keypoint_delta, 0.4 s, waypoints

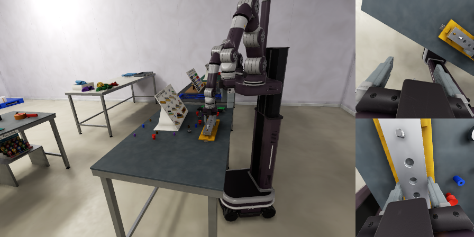R 194 523 1193, 0 100 0, -95 0 31, 54. L 231 280 892, 0 100 0, -3 0 100, 94. Base. Camera 569, -3 36 93, 100 7 0

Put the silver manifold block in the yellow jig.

R501507500489501503509500497 L500500500500500500500500500 B500500500
